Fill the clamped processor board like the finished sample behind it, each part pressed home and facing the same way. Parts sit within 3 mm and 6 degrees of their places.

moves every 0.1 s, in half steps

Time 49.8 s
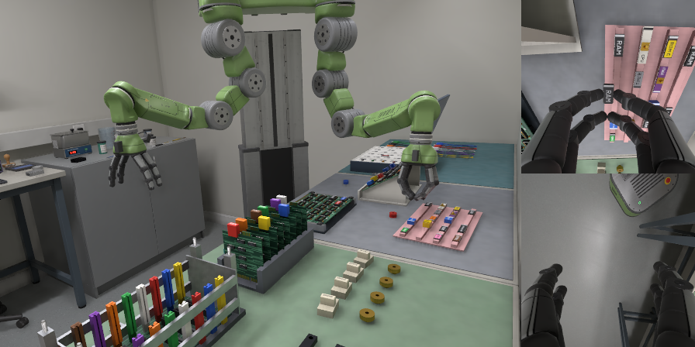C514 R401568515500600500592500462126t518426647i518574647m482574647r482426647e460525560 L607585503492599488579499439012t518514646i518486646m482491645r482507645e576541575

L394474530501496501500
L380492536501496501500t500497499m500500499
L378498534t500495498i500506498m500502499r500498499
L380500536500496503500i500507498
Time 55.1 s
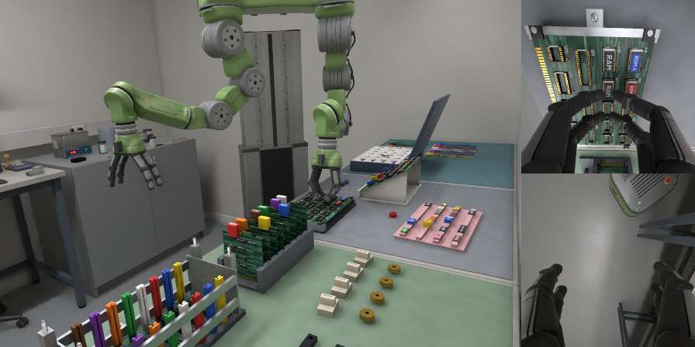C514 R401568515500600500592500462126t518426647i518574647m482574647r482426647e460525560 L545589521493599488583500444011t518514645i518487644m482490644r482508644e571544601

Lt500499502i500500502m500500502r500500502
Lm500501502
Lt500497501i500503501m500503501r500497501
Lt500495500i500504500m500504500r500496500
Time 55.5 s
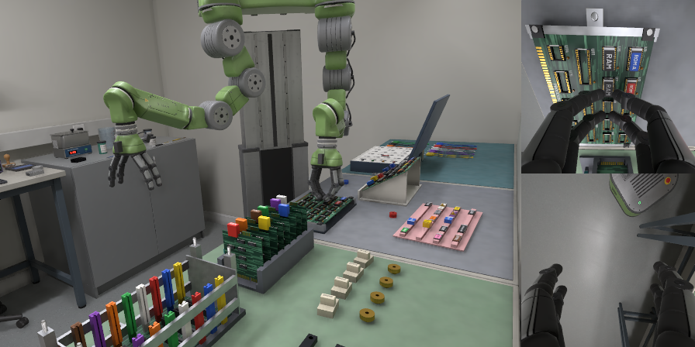C514 R401568515500600500592500462126t518426647i518574647m482574647r482426647e460525560 L545589521493599488583500444009t518512647i518488647m482490647r482508646e571544601

Lt500495500i500504500m500505500r500496500
L501498501t500499500i500501500m500499500r500502500
L501482501t500508500i500493500m500491500r500511500
L501460501t500509500i500492500m500490499r500512500
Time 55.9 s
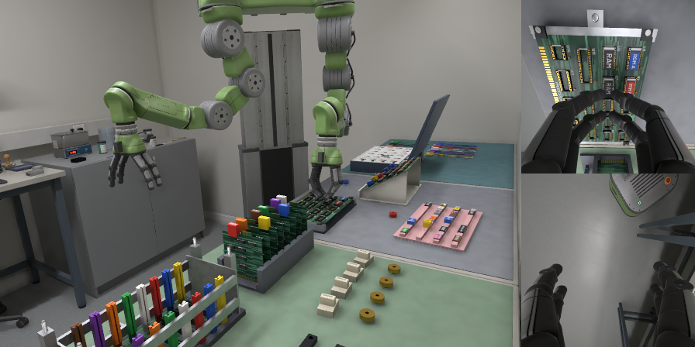C514 R401568515500600500592500462126t518426647i518574647m482574647r482426647e460525560 L545587521492599488583500444010t518513647i518487646m482488647r482511646e571544600

L501448501t500507500i500493500
L501446501
L501462501
L501482501
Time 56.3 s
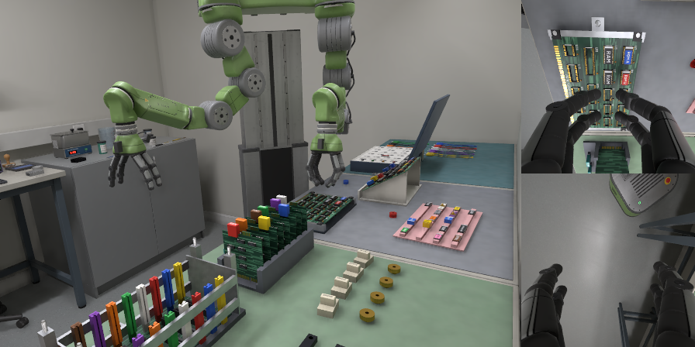C514 R401568515500600500592500462126t518426647i518574647m482574647r482426647e460525560 L545578521492599488583500444020t518518647i518482647m482482646r482518647e570542598

hold
hold
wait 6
L500508500t500495500i500505500m500504500r500495500
L500518500
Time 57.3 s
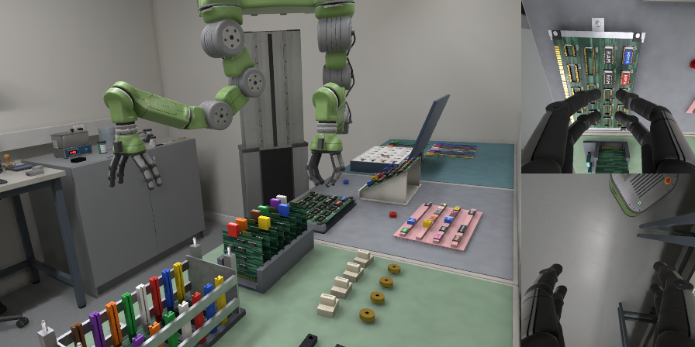C514 R401568515500600500592500462126t518426647i518574647m482574647r482426647e460525560 L545578521493599488583500444018t518517647i518483647m482483646r482518647e570542598

L500522503t500495500i500505500r500495500
L501522501t500495500i500505500m500504500r500494500
L501520501t500495500i500505500m500504500r500495500
L501522501t500495500i500505500r500494500
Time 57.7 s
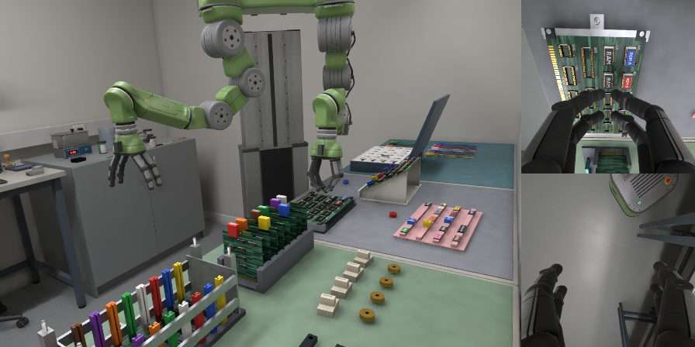C514 R401568515500600500592500462126t518426647i518574647m482574647r482426647e460525560 L545583521493599489583500444005t518510647i518489647m482487646r482511647e570543599

L499522501t500495500i500505500m500504501r500494500
L500522500t500495500i500505500m500504501r500494500
L501520501i500504500m500505500
L501518501t500499499i500502499r500498499
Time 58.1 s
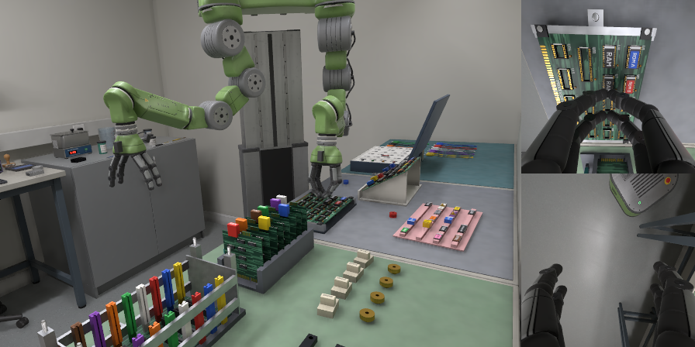C514 R401568515500600500592500462126t518426647i518574647m482574647r482426647e460525560 L545587521493599489583500444000t518506647i518492647m482491647r482506647e571544600

L500512503t500495498i500507497m500506497r500494497
hold
L501506501i500507497m500506497r500493497
L501510501t500495498
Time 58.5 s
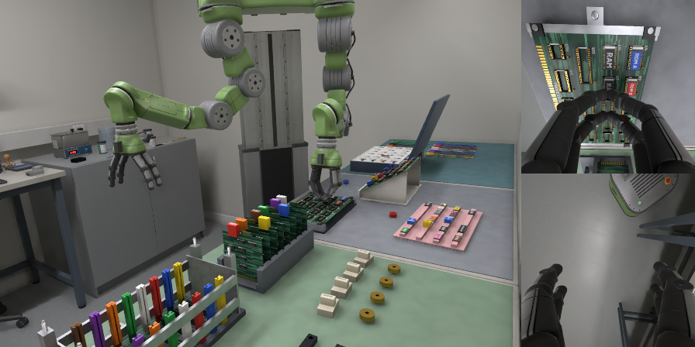C514 R401568515500600500592500462126t518426647i518574647m482574647r482426647e460525560 L545590521493599488583500444000t518505647i518493647m482492646r482505647e571544600

L501514501
L503514503r500494498
L501520504t500494498i500509497m500507497r500492497
L503526506
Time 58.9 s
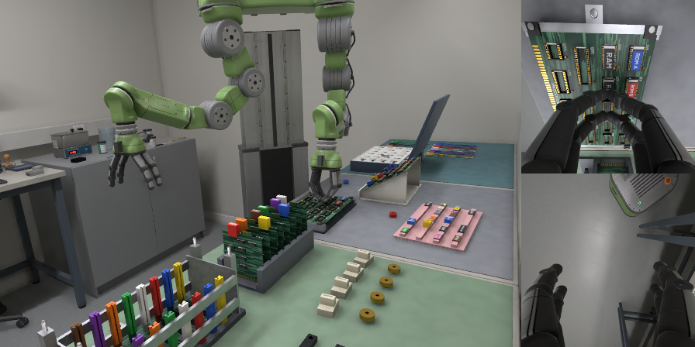C514 R401568516500600500592500462126t518426647i518574647m482574647r482426647e460525560 L545590521493599488583499444000t518505647i518493646m482492646r482505647e571544600

L503530506
L503536506
hold
hold
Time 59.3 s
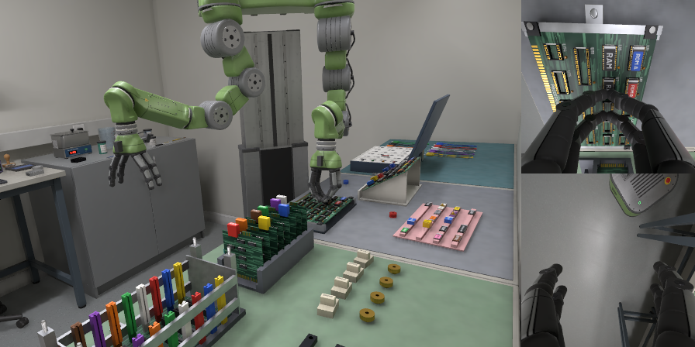C514 R401568516500600500592500462126t518426647i518574647m482574647r482426647e460525560 L545591521494599488583499444000t518505646i518493646m482492646r482504647e571545600

hold
L503514506
L510494504t500495498r500493497
L537470494t500499498i500504498m500503498r500498498
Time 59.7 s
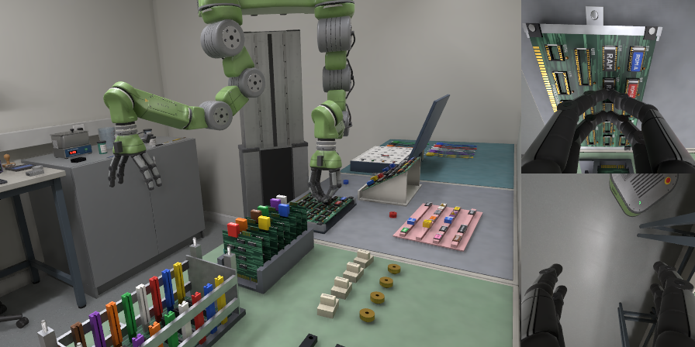C514 R401568515500600500592500462126t518426647i518574647m482574647r482426647e460526560 L545591521494599489583499444000t518505647i518493647m482492646r482504647e571545600

L569450482t500507499i500495499m500495499r500507499
L598460473t500512500i500489500m500490500r500513500
L615482467t500511500i500489500r500513500
L624496463500502500500m500493501r500509501
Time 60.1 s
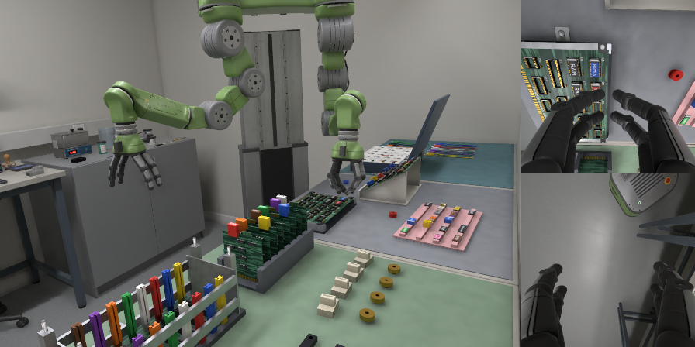C514 R401568515500600500592500462126t518426647i518574647m482574647r482426647e460525560 L560584517492599489583500444010t518514646i518487646m482487646r482512646e568543597

L626498462499504499500
L626500462
L626500462500502497500
L627498463500504497500
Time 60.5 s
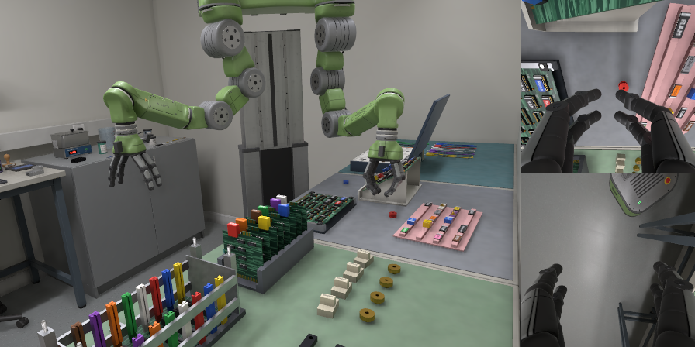C514 R401568515500600500592500462126t518426647i518574647m482574647r482426647e460525560 L586584509491599488582501443020t518518646i518482646m482482647r482518647e570542585

L626498462
L624498463500502497500
L624498463500502497500
L627498463499504499500
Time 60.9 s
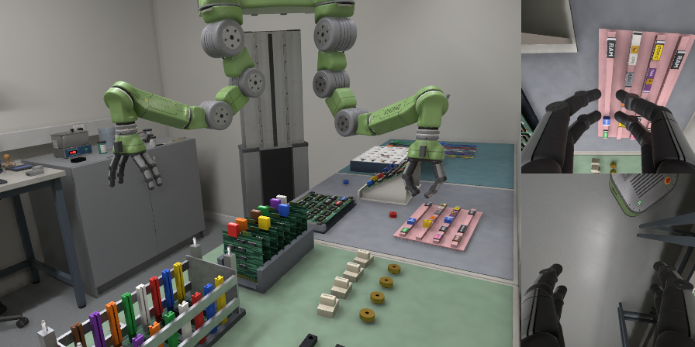C514 R401568515500600500592500462126t518426647i518574647m482574647r482426647e460525560 L612584501491599489581501441020t518518646i518482646m482482647r482518647e581539570

L624500463
L615512467499502499500
L599526472500502497500
L562536483
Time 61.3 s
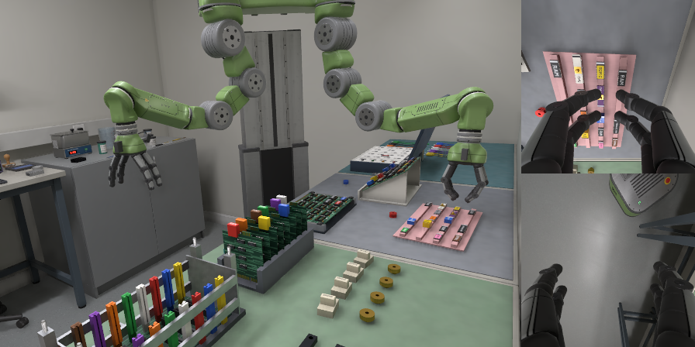C514 R401568515500600500592500462126t518426647i518574647m482574647r482426647e460525560 L639587493490599489579501439020t518518646i518482646m482482647r482518647e595533558

L528536491
L504524499
hold
hold
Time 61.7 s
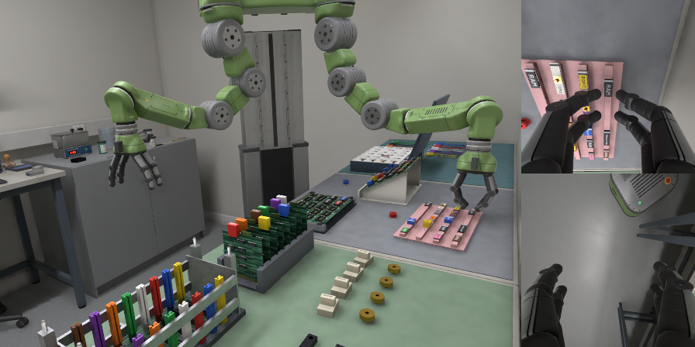C514 R401568515500600500592500462126t518426647i518574647m482574647r482426647e460525560 L643592491491599489579500439020t518518646i518482646m482482647r482518647e597533556

hold
hold
hold
hold
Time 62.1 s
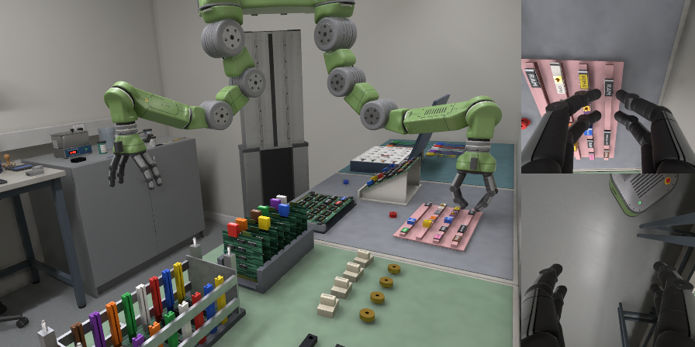C514 R401568515500600500592500462126t518426647i518574647m482574647r482426647e460525560 L643592491492599489579500439020t518518646i518482646m482482647r482518647e597533556

hold
L500498503
hold
hold
hold
hold
hold
L499498501
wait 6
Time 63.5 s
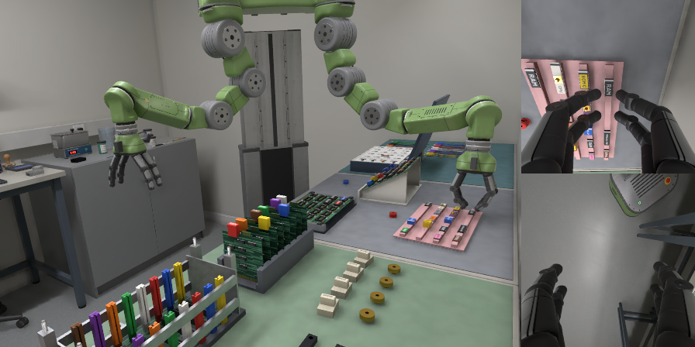C514 R401568515500600500592500462126t518426647i518574647m482574647r482426647e460525560 L643592491492599489579500439020t518518646i518482646m482482647r482518647e597533556

L499512501
L500524500
L500526500
L500520500
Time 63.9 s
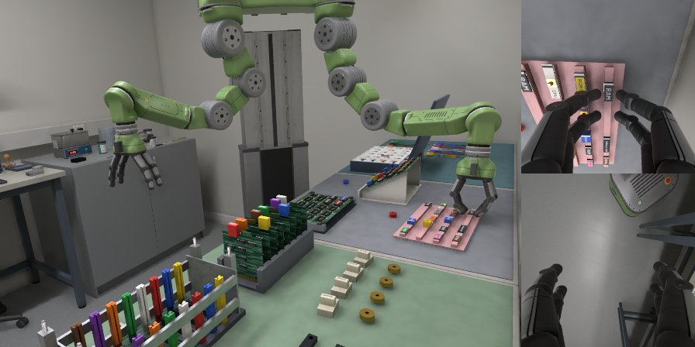C514 R401568515500600500592500462126t518426647i518574647m482574647r482426647e460525560 L643596491491599489579500439020t518518646i518482646m482482647r482518647e597533556

L499512501
L499506501499502499500t500498500i500502500m500503500r500497500
L499504501t500496500i500504500m500505500r500495500
hold
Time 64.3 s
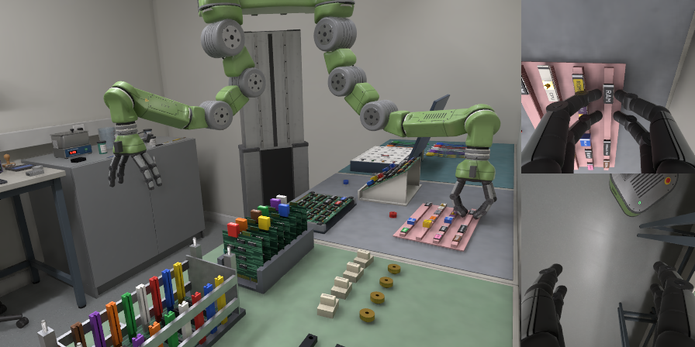C514 R401568515500600500592500462126t518426647i518574647m482574647r482426647e460525560 L642597491492599489579500438016t518515646i518484646m482485647r482515647e597533556

Lt500497501i500504501
Lt500497499i500504499m500505498r500495498
L500504503t500496498i500506498m500506497r500493497
L500500503t500495498i500508498m500507498r500493498
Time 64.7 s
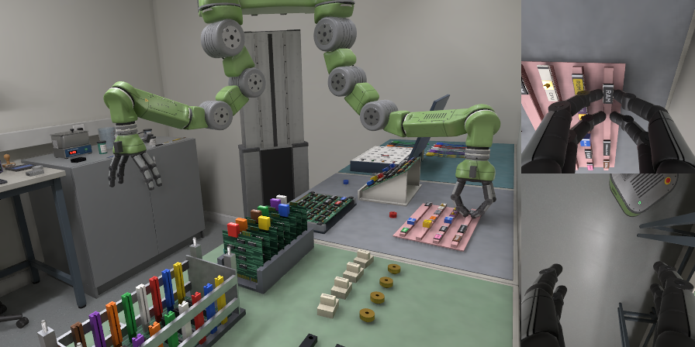C514 R401568515500600500592500462126t518426647i518574647m482574647r482426647e460525560 L642597491492599489579500438012t518514646i518486646m482491645r482509645e597533556

L500484503499500501500i500507498
L497462503
L479436504t500496499i500505498m500501500r500499500
L452426509t500497499m500499500
